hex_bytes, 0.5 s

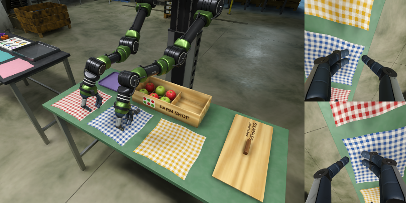R -326 651 736, 0 100 0, 67 0 74, 29, tips 0 -24 146, 12 23 147, -12 23 147. L -135 649 601, 0 100 0, -44 0 -90, 30, tips 0 24 146, 12 -23 147, -12 -23 147. Base. Camera 772, 0 64 77, 100 0 0

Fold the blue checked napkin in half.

801801A42800800800C3C8008008008008008008008008008017FFA43800800800C41800800800800800800800800800800800800
